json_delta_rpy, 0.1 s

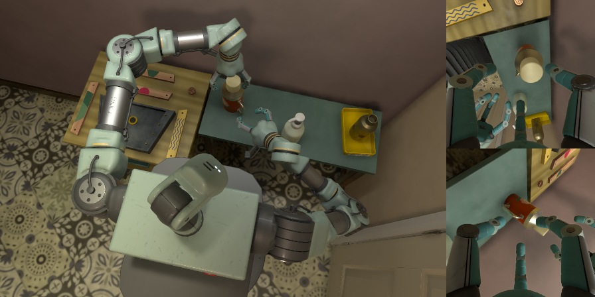R 433 -83 160, 61 52 -60, 50 34 80, 59, tips 0 -37 147, 32 19 147, -33 19 147. L 537 12 233, 0 0 -100, 96 27 0, 92, tips 0 54 147, 47 -27 147, -47 -27 147. Base. Camera -32 -98 1238, 30 8 -95, 20 -98 -1

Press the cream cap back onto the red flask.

{"left": {"position": {"x": -6.5, "y": 3.3, "z": 8.6}}}
